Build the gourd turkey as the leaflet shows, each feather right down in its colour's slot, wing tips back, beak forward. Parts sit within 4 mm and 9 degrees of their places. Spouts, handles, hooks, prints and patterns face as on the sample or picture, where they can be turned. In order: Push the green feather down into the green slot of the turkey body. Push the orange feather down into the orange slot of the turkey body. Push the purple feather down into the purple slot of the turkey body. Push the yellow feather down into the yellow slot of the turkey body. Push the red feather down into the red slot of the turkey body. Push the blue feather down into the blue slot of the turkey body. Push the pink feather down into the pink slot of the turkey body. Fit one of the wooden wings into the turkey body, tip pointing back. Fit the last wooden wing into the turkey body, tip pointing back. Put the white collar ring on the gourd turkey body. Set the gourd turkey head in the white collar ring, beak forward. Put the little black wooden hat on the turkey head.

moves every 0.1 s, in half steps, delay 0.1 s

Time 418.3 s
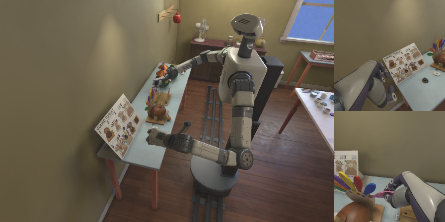C539 R481707582476574437405495530000t515539624i524554626m506554625r490542556l478542551e590648629 L492669405484588544586534462012t517473606i518434608m507456574r490459566l479461560e591672381

R497506490
R498508488
R496508487
R496508487
hold
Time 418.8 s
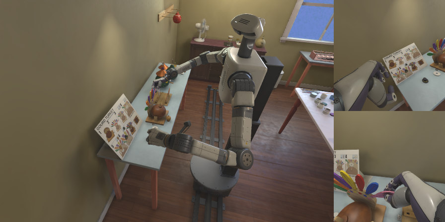C539 R480709579476574437405495530000t515539624i524554626m506554625r490542556l478542551e589650628 L492669405484588544586534462012t517473606i518434608m507456574r490459566l479461560e591672381

hold
hold
R500504494
R498508488
R497512482
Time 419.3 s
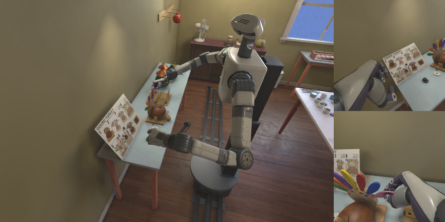C539 R480710578476574437405495530000t515539624i524554626m506554625r490542556l478542551e589651628 L492669405484588544586534462012t517473606i518434608m507456574r490459566l479461560e591672381

R497512482
R498508486
hold
hold
hold
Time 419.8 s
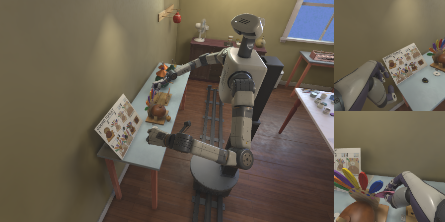C539 R480711576476574437405495530000t515539624i524554626m506554625r490542556l478542551e588653626 L492669405484588544586534462012t517473606i518434608m507456574r490459566l479461560e591672381

R499502496t501510496i498493497m500495497r500501500
R499502498t501503499i499498499m500498499r500501500
R500500500t500499500i500501500m500501500r500499500
Rt500497500i500504500m500504500r500499500
Rt500496500i500505500m500506500
R501498502t500489500i501513500m500511500r500499504l500499504
R503490518t500493500i500510500m500508500l500499503
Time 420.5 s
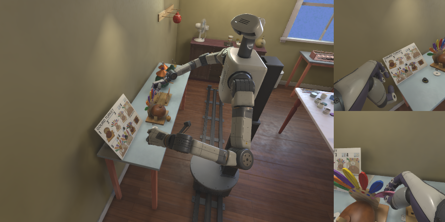C539 R480711576476574437405495529005t515536624i523556626m506557625r490542556l478542551e588653626 L492669405484588544586534462012t517473606i518434608m507456574r490459566l479461560e591672381

R508480533i500506500r500499507l501498506
R512472546510500497500l500500503
R517472547519500494500r500500504l500500503
R519478540529500491500r500500502l500500502
R522490531536500487500r500500502
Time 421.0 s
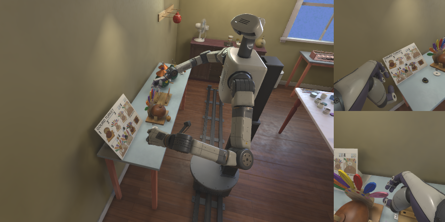C539 R482707583478577441405495529022t515528624i523566626m506566625r490541564l478540557e591648630 L492669405484588544586534462012t517473606i518434608m507456574r490459566l479461560e591672381

R527502519540498486500
R529510514542498487500l501500501
R532516509542498487500r500500501
R533520506542500487500e496496501
R533520506542500487500l500499501
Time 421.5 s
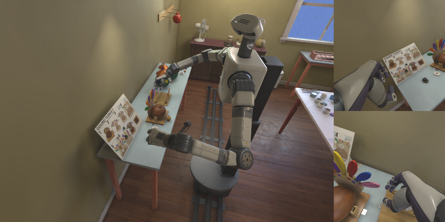C539 R488708589486594468404495527022t515528624i523566626m506566625r490540566l479540559e593645631 L492669405485588544586534462012t517473606i518434608m507456574r490459566l479461560e591672381

R533520505540500488500
R533520505540500486500
R535524504541498485500
R533524506541498485500
R533524505542498487500
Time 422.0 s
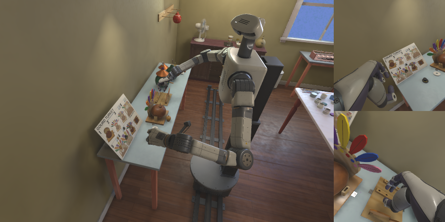C539 R497713592497600501403497526022t515528624i523566626m506566625r490540566l478539560e590646630 L492669405485588544586534462012t517473606i518434608m507456574r490459566l479461560e591672381

R531526505540500488500
R530530503541500485500
R523538501541500485500
R517544501540498486500
R510552499531498491500e470530470
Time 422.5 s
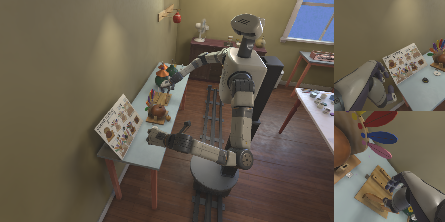C539 R504719595507594534403499524022t515528624i523566626m506566625r490540566l478539560e585651626 L492669405484588544586534462012t517473606i518434608m507456574r490459566l479461560e591672380

R504556501521500494500t500503501i500495500m500496501e475526472
R502554499
R500546500504500499500t500504500m500496500
R500528500t501505499i500497499
R500512500t500502500i500499500
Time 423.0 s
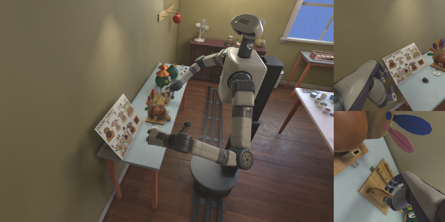C539 R506730595512587548403500524016t515531625i523562626m506562626r490540566l478539560e580658620 L492669405485588544586534462012t517473606i518434608m507456574r490459566l479461560e591672381

hold
Ri500501500
hold
Rt500506500i500495500m500495500
Ri500496500
Rt500506500i500495500m500495500
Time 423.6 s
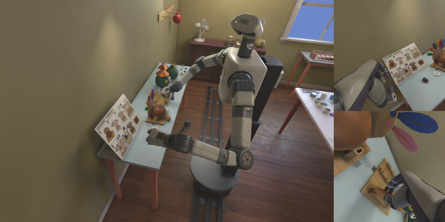C539 R506733595512587548403500523008t515535625i524559626m506559625r490540566l478539560e580658620 L492669405485588544586534462012t517473606i518434608m507456574r490459566l479461560e591672381

Rt500506500i500494500m500495500
Rt500501500m500495500
Rt500505498i500498499m500499499
Rt501512495i499497497m500497497r500500498l501501498
Rt502519493i498496497m500495496r500500497
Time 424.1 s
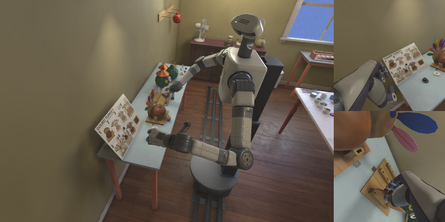C539 R506733595512587548403500523002t515538625i524554626m506555626r490540566l478539559e580658620 L492669405484588544586534462012t517473606i518434608m507456574r490459566l479461560e591672381

R500492500t502518493i498494497m500493496l501501497
R500478500t502516494i498492497r500500497
R500462500r500500497l500500498
R500452500500496500500l500500498
R500436494500488500500r500500497l500500498
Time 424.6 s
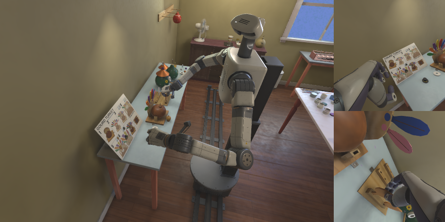C539 R506728595511587549403500523000t515540624i523556625m507556625r490540562l479540556e581657621 L492669405485588544586534462012t517473606i518434608m507456574r490459566l479461560e591672381

R497418484500478500500
R493408471500468500500r500501497l500501498e506454527
R489412457500462500500e498456521
R484422442500460500500
R481438433498460501500r500501498l500501498
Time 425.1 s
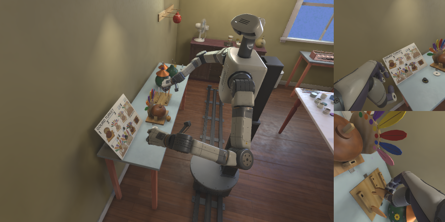C539 R504709589500587550400499501000t515540624i523556625m507556625r490541558l478541553e582649626 L492669405484588544586534462012t517473606i518434608m507456574r490459566l479461560e591672381

R480450420498458501500
R477458417498458501500
R475462413500458500500r500501499
R476464415501460502500e464490484
R475466413499458503500
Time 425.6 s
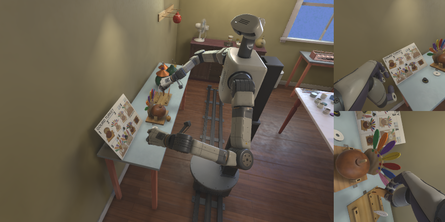C539 R498698570483587547405499468000t515540624i523556625m507556625r490542556l478542551e577646625 L492669405485588544586534462012t517473606i518434608m507456574r490459566l479461560e591672380

R475466413498458501500
R475466413498458501500
R476466415498460501500
R477468417498460501500
R475470418498458501500e457480476
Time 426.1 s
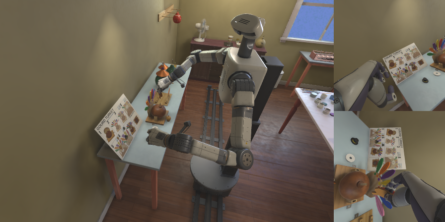C539 R492690549468587538421498438000t515540624i523556625m507556625r490543556l478542551e567644620 L492669405485588544586534462012t517473606i518434608m507456574r490459566l479461560e591672381

R478478421500458500500
R478492427501458502500
R481514437498460501500
R484538448498460501500
R488564462498460501500
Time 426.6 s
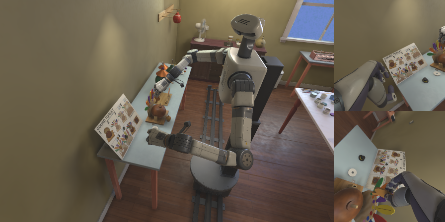C539 R487688531457587525447498415000t515540624i523556625m507556625r490543556l478542551e559641613 L492669405485588544586534462012t517473606i518434608m507456574r490459566l479461560e591672380

R493592477499462503500
R497606490499466503500
R501608497498472501500
R501592502498478501500e497512490
R501568502500486500500e495508491
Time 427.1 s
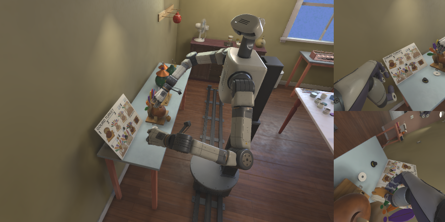C539 R485707527451587512470497405000t515540624i523556625m507556625r490543556l478542551e558646611 L492669405485588544586534462012t517473606i518434608m507456574r490459566l479461560e591672380

R501540502
R502518499500498500500
hold
hold
hold
R501504502499498498500
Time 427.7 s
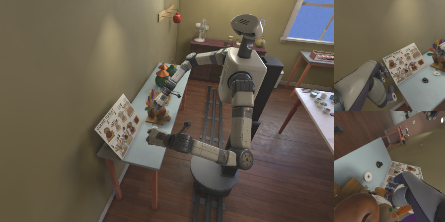C539 R485717527451586509477496403000t515540624i523556625m507556625r490543556l478542551e558648609 L492669405484588544586534462012t517473606i518434608m507456574r490459566l479461560e591672380

R499506504501496497500
R499508504
R500508500
R502510499
R500510500
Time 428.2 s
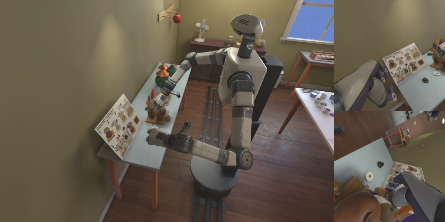C539 R485718527451587508478497402000t515540624i523556625m507556625r490543556l478542551e557647609 L492669405485588544586534462012t517473606i518434608m507456574r490459566l479461560e591672380

R500512500
R500516500
R500516500
R500514500
hold
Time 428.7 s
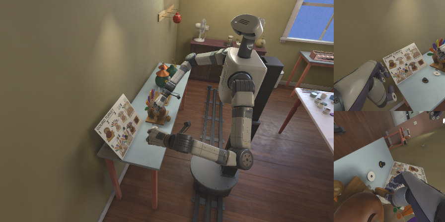C539 R485721527451587508478497402000t515540624i523556625m507556625r490543556l478542551e557648608 L492669405485588544586534462012t517473606i518434608m507456574r490459566l479461560e591672380

hold
hold
R500508500
R498514501t503515494m499492496
R498520501
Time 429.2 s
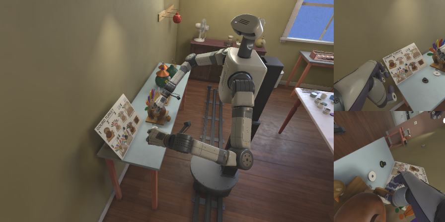C539 R485723527451587508478497402000t515540624i523556625m507556625r490543556l478542551e557649608 L492669405484588544586534462012t517473606i518434608m507456574r490459566l479461560e591672380

R498520501
hold
hold
R501506502
hold
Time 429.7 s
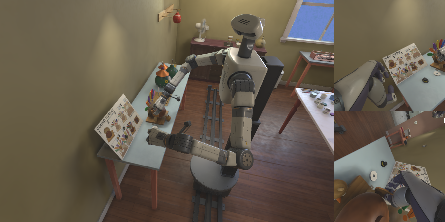C539 R485726527451587508478497402000t515540624i523555625m507555625r490543556l478542551e557651607 L492669405484588544586534462012t517473606i518434608m507456574r490459566l479461560e591672380

hold
R501504502t501508498i500496499m499496499
R500502500t501500500i500500501m500499500
Rt500498500i500502500m500502500
Rt500496500i500504500m501504500
Rt500490499i500509499m500510499r500499502l500499501
R500496500t500489500i500510500m500509500r500497503l500500503
R500480500i500506500m499506500r500498506l500499503
R501462502500502500500t500491501m500501501r500499504l501498506
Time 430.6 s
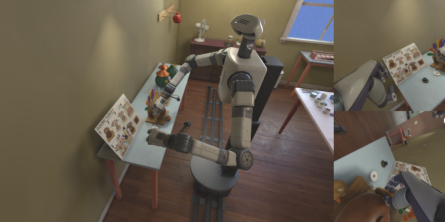C539 R485726527451587508478497402015t515534623i524564625m507564624r490541558l478541552e557651607 L492669405485588544586534462012t517473606i518434608m507456574r490459566l479461560e591672380

R499440504500506500500t501493501i500499500r500500503
R501424504500512500500t500498500r500500502l500500503
R505418515500524500500t500502500r500500502l500500502
R509422529499534498500r500500502
R513438548499542498500r500500502
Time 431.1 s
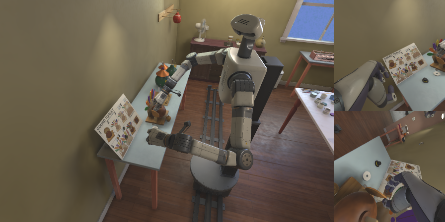C539 R486712528452587512471497404024t515526624i524565625m507565625r490540563l478540558e559647611 L492669405485588544586534462012t517473606i518434608m507456574r490459566l479461560e591672380

R517460562502542499500r500500502
R521484575502542499500e544504533
R523500581502542499500e545504532
R525512588500542500500e550504533
R528518592502542499500
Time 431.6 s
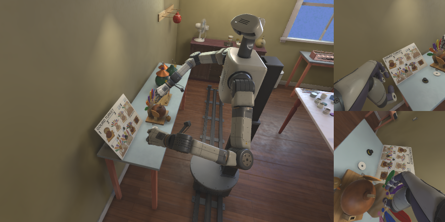C539 R490703544460587527441498419022t515528624i524565625m507565625r490540566l478539559e568648618 L492669405484588544586534462012t517473606i518434608m507456574r490459566l479461560e591672381

R527522594502542499500
R525520595502542499500
R526522597502542499500
R527520594502540499500
R527522594502542499500
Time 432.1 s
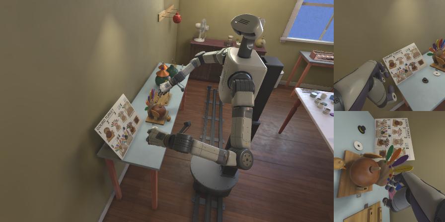C539 R496707564471587539419499442022t515528624i524565625m507565625r490540566l478539559e580649625 L492669405484588544586534462012t517473606i518434608m507456574r490459566l479461560e591672381

R525522595500542500500
R525522595500542500500e533488517
R525520595502542499500
R526520597501542497500
R526522597501542497500
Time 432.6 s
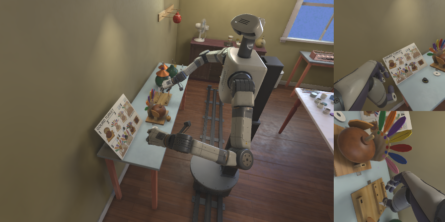C539 R503713589487587547403499476022t515528624i524565625m507565625r490540566l478539559e589648629 L492669405484588544586534462012t517473606i518434608m507456574r490459566l479461560e591672381

R526522597502542499500
R525526593502542499500
R522534585502540499500
R519546574502538499500
R512556546502528499500
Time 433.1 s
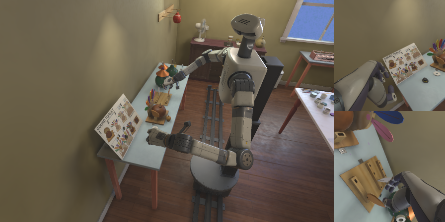C539 R510719612505587549401500510022t515528624i524565625m507565625r490540566l478539559e595647631 L492669405484588544586534462012t517473606i518434608m507456574r490459566l479461560e591672381

R505560522500516500500t500504500i500496500m500496500
R501554504500506500500e485522486
R500544500500502500500t500501500i500499500m500499500
R499524498t500505499i500498499m499497499r500500499
R500512500t500502500i500499500m500499500r500500501
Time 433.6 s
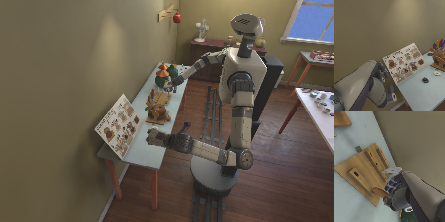C539 R511730618512587549403500524016t515531624i524562625m507562625r490540566l478539559e593652629 L492669405485588544586534462012t517473606i518434608m507456574r490459566l479461560e591672381

Rt500505499i500497499m500497499r499500500
Rt501509497i499495499m500495498r500501498l501500498
Rt500499500i500500501m500501500r500500501l500500501
Rt500500501i500498501m500497501r500500501
Ri501498501
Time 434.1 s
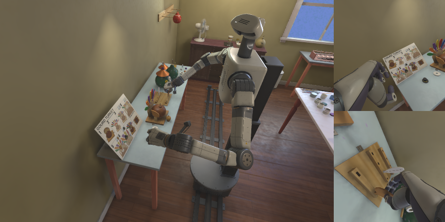C539 R511733618512587548403500524005t516538622i523558625m506558624r490540565l479539558e593653628 L492669405485588544586534462012t517473606i518434608m507456574r490459566l479461560e591672381

Rt500501501i500495500m500496501
Rt500503501i500494500m500495500
Rt500504500i500494500m500495500
Rt500501500i500496500m500497500
Rt500507497i499497498m500498498r500500499l501500499
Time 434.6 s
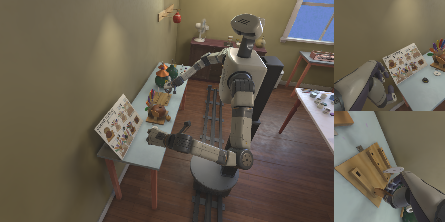C539 R511733618512587548403500524003t515536625i524554626m507554626r490540566l478539560e593653628 L492669405484588544586534462012t517473606i518434608m507456574r490459566l479461560e591672381

Rt501513495i498495497m499496497r500500497l501500497
Rt502518493i498494496m499494496
Rt502516494i498493497r500500497
R500492500i498492497m500493497r500500497l501500498
R500478500l501500498
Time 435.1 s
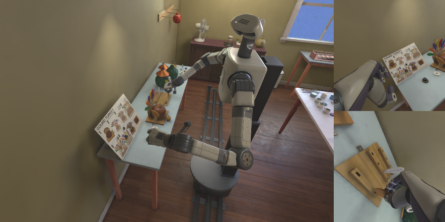C539 R511733618512587548403500524000t515538624i524554625m506554625r490540563l479539557e593653628 L492669405485588544586534462012t517473606i518434608m507456574r490459566l479461560e591672381

R500462500500498500500r500500497l501500498
R501452497500494500500r500500497l500500498
R500452492500484500500
R496454480500470500500r500501497l500500498
R492464467500462500500
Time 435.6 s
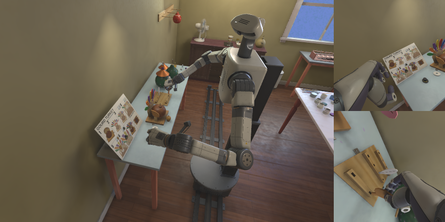C539 R511725617510587549402500519000t515538624i524554625m507554625r490540559l479540554e595649631 L492669405485588544586534462012t517473606i518434608m507456574r490459566l479461560e591672381

R488476455500458500500
R488486447498458501500r500501499l500501499
R485490446498460501500
R485492446499460503500
R485494444499460503500r499501499l500501499
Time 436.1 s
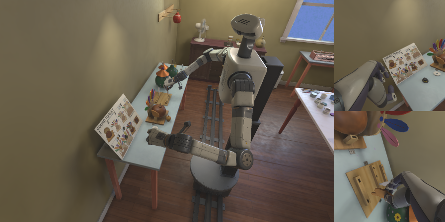C539 R508719607493587549401500487000t515538624i524554625m507554625r490541557l479540552e598645633 L492669405485588544586534462012t517473606i518434608m507456574r490459566l479461560e591672381

R485494446498458501500
R485492446498458501500e488488502
R483492446498458501500
R483492446501458502500
R483494445500458500500
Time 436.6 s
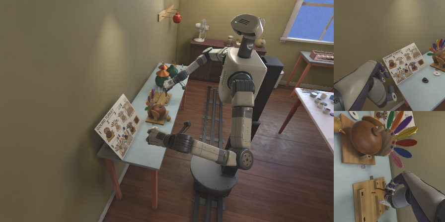C539 R504717594476587543411499454000t515538624i524554625m507554625r490542556l478541551e596643633 L492669405485588544586534462012t517473606i518434608m507456574r490459566l479461560e591672380

R485494444498458501500
R483492446498460501500
R484492448498460501500
R483494446500458500500t502514495m498492496r500501499
R483494446498458501500
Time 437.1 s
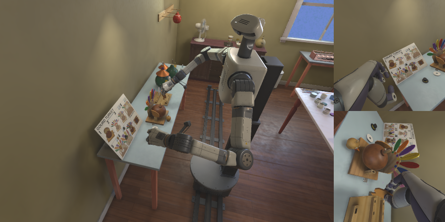C539 R500715581463587533431498427000t515538624i524554625m507554625r490542556l478541551e591641632 L492669405484588544586534462012t517473606i518434608m507456574r490459566l479461560e591672380

R483494446498458501500
R483492446498458501500
R484496448500460500500e439456485
R485500450500460500500e429442480
R488508462498466501500e432444477
